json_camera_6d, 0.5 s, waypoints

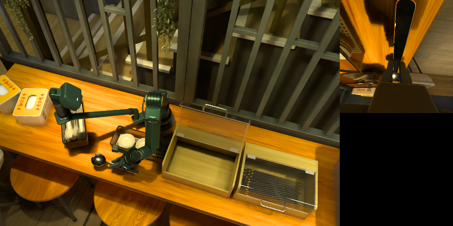R -245 222 1295, -63 31 71, -28 77 -58, 12. Camera 1242, 2 -59 -81
{"arm": {"position": [-0.245, 0.222, 1.295], "rotation": [0.726, 0.561, 0.398, -0.278, 0.769, -0.575], "gripper": 0.012}}

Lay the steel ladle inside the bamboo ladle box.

{"arm": {"position": [-0.179, 0.184, 1.234], "rotation": [0.619, 0.785, 0.000, -0.678, 0.534, -0.505], "gripper": 0.000}}
